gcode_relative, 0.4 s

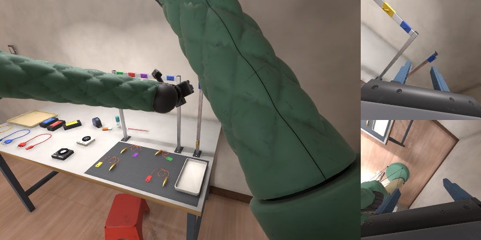R 220 -622 587, 0 0 -100, 0 -100 0, 110. L 715 -349 408, 68 -70 -21, -54 -68 50, 51. Camera 144 -44 627, 78 -40 -48, -45 -89 0

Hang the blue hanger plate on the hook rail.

T2 G91 G1 X-4.2 Y-23.1 Z-8.5 A7.3 B-15.3 C-3.3 S44.0
